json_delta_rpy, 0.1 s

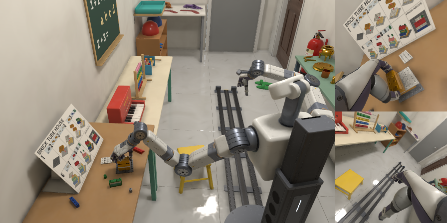R 563 -27 234, 0 0 -100, 100 0 0, 96, tips 15 -12 123, 21 106 124, 4 106 125, -13 107 122, -28 104 102. L 254 762 71, 1 1 -100, -6 -100 -1, 57, tips 16 -10 124, 24 -83 125, 6 -83 125, -10 -43 56, -22 -42 51. Base. Camera -811 693 1076, 82 -14 -56, -18 -98 -2

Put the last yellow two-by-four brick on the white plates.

{"left": {"position": {"x": 0.2, "y": 0.1, "z": 2.3}, "grip": 0.45, "thumb": {"thumb_x": -1.0, "thumb_y": 18.0, "thumb_z": 4.0}, "index": {"index_x": 1.0, "index_y": -9.0, "index_z": 1.0}, "middle": {"middle_x": 0.9, "middle_y": -8.0, "middle_z": 2.0}}}
